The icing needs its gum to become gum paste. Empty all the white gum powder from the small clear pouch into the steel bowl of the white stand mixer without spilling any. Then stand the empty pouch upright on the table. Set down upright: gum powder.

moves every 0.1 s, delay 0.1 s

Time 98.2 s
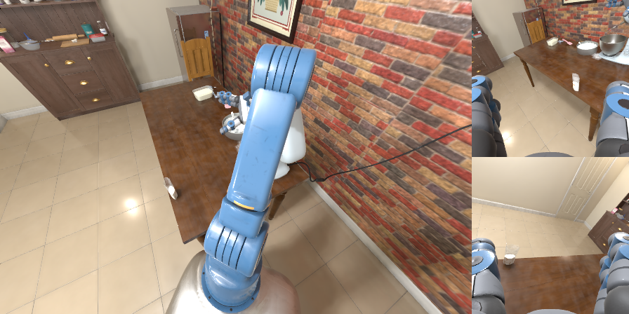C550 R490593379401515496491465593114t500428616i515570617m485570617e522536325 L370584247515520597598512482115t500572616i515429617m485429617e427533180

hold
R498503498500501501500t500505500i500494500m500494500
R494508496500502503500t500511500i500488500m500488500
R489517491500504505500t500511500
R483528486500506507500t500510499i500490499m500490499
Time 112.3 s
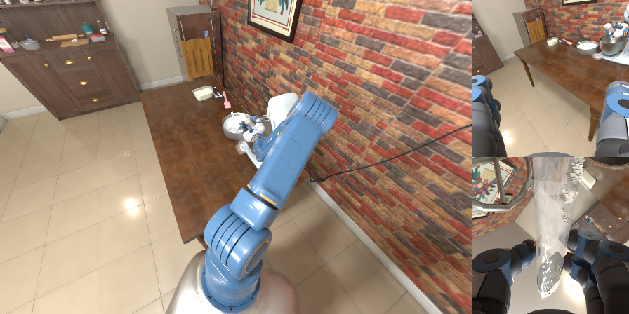C550 R517636420473501596424562478024t500478616i516525618m485524617e547565337 L370584247515520597598512482115t500572616i515429617m485429617e427533180

hold
hold
hold
hold
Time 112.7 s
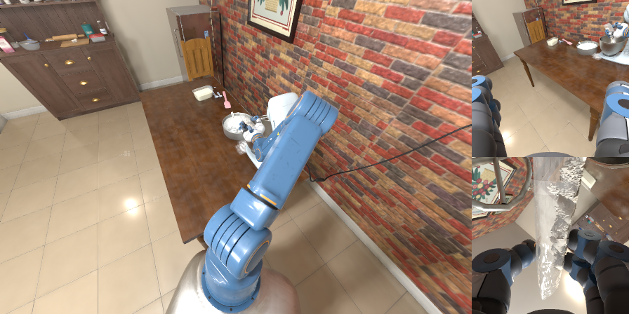C550 R517636420473501596424562478024t500478616i516525618m485524617e547565337 L370584247515520597598512482115t500572616i515429617m485429617e427533180

hold
hold
hold
hold
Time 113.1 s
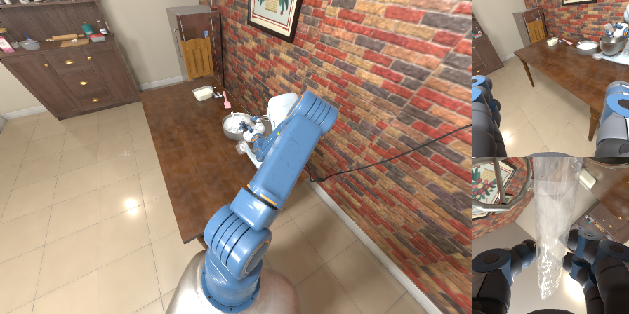C550 R517636420473501596424562478024t500478616i516525618m485524617e547565337 L370584247515520597598512482115t500572616i515429617m485429617e427533180

hold
hold
hold
R496500497501499497500
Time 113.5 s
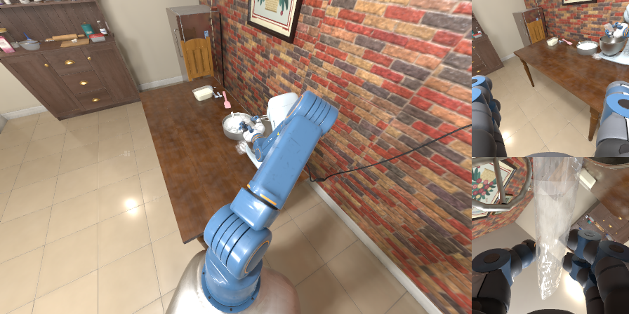C550 R517636420473501596424562478024t500478616i516525618m485524617e547565337 L370584247515520597598512482115t500572616i515429617m485429617e427533180

R490500493501498493500e490495504
R482502487502496487500e483491507
R474504482504493482500
R467506477506492478500
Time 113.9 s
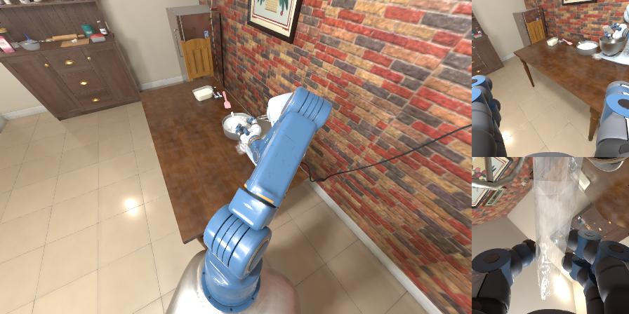C550 R511637415469503595436573476024t500478616i516525618m485524617e543563338 L370584247515520597598512482115t500572616i515429617m485429617e427534180

R464509473507491475500
R461511472508491474500
R459513472509491474500
R459515472509491474500e486509511
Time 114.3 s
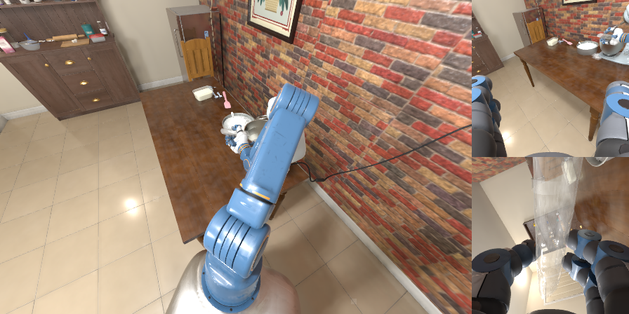C550 R495641404458507591470593480024t500478616i516525618m485524617e536563342 L370584247515520597598512482115t500572616i515429617m485429617e427534180

R460516471510490475500e489513511
R460517471512490475500e487517514
R460518472513491475500
R461520473513491476500
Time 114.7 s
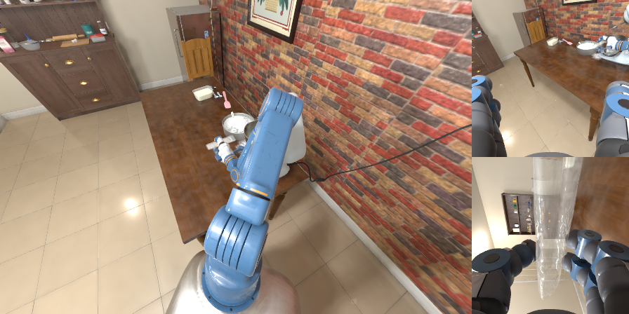C550 R477648391449510585510599495024t500478616i516525618m485524617e530568347 L370584247515520597598512482115t500572616i515429617m485429617e427534180

R462521473513491476500 L500500500
R463522473515491477500
R464522475516492477500
R466523477516492478500
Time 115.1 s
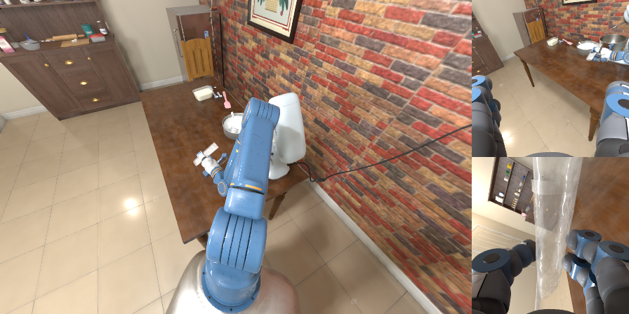C550 R460658379442512580544588519024t500478616i516525618m485524617e519579355 L370584247515520597598512482115t500572616i515429617m485429617e427533180

R467523477517491478500
R470523478518491478500
R472524480518492479500e470531503
R474525482519492480500e483535502
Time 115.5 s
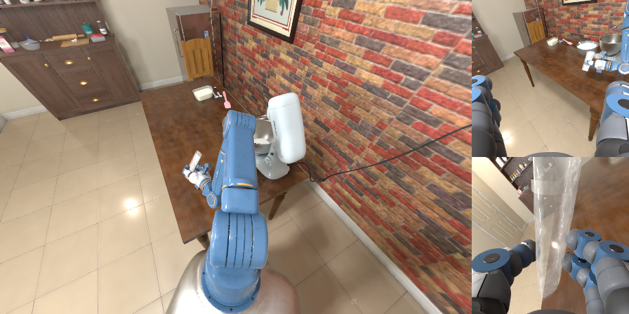C550 R445670368435511575566556549024t500478616i516525618m485524617e501596359 L370584247515520597598512482115t500572616i515429617m485429617e427533180

R477524484519492481500e495535500
R480525485520492481500e495535498
R483526487520492482500e492531497
R487529490518493485500e491532495
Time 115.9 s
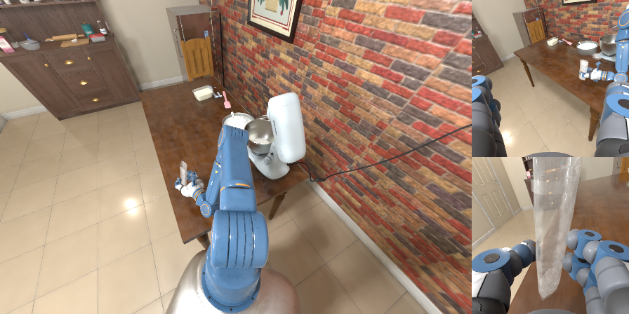C550 R436679362430509571571523567024t500478616i516525618m485524617e498608359 L370584247515520597598512482115t500572616i515429617m485429617e427534180

R491531494515495488500e490530494
R495526497508497493500
R499518499502499498500
R501511500
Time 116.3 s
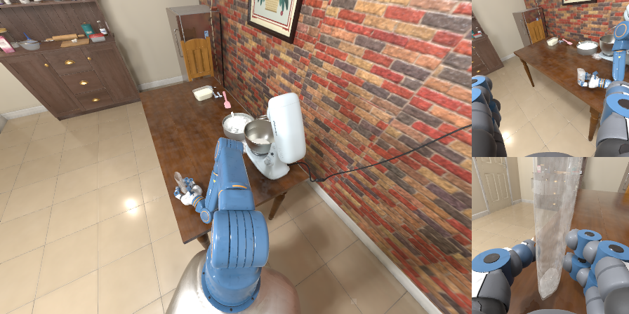C550 R433692360427507568568500574024t500478616i516525618m485524617e494620356 L370584247515520597598512482115t500572616i515429617m485429617e427533180

R501506500
R500503500
hold
hold
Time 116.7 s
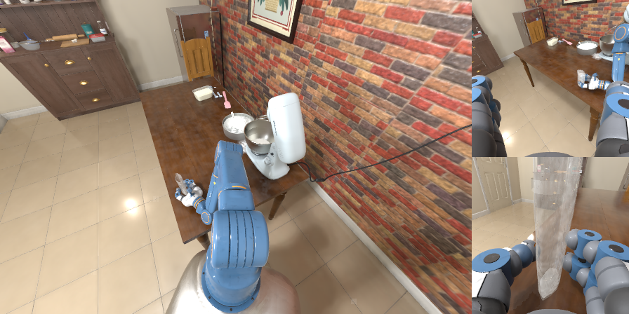C550 R433694360427507568568500574024t500478616i516525618m485524617e494623356 L370584247515520597598512482115t500572616i515429617m485429617e427533180

Ri500497499
Rt500501500i500499500m500499500
Rt500499500i500501500m500501500
Rt500498500m500502500
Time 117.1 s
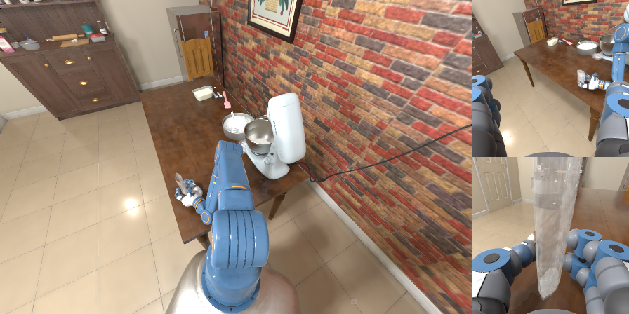C550 R433694360427507568568501574025t500477616i516525618m485525618e494623356 L370584247515520597598512482115t500572616i515429617m485429617e427533180

Rt500498500i500502500m500502500
Rt500497500i500503500m500503500
Rt500493500i500506500m500506500
Rt500493500m500504500
